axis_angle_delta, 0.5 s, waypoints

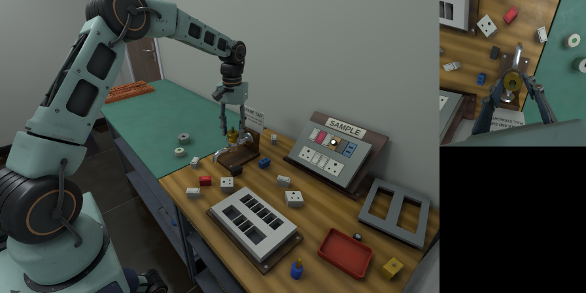R 597 176 134, 0 0 -100, -50 87 0, 53. Base. Camera 130 -399 560, 48 68 -55, 80 -60 -4

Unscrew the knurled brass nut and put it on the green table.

position: 0.0 0.0 0.0; rotation: 0.13 0.02 -0.99 0.1; gripper: 3.3
